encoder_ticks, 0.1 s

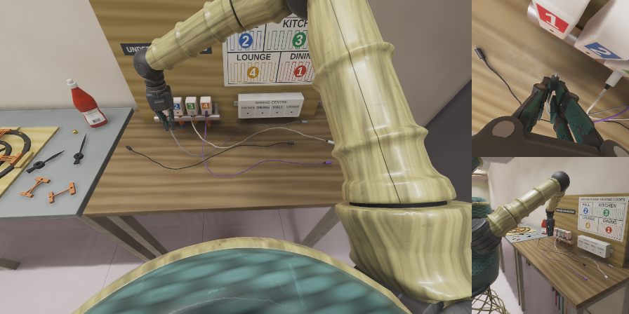R joints 121 6 51 88 -53 -62 59, 762 115 110, 0 0 -100, 3 -100 0, 12. Torso joints 599. Base. Head -12 49. Camera 126 -17 594, 64 -14 -76, -22 -98 0
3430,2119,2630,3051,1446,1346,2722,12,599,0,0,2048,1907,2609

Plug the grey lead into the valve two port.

3439,2125,2607,3041,1464,1348,2809,0,600,0,0,2048,1908,2609
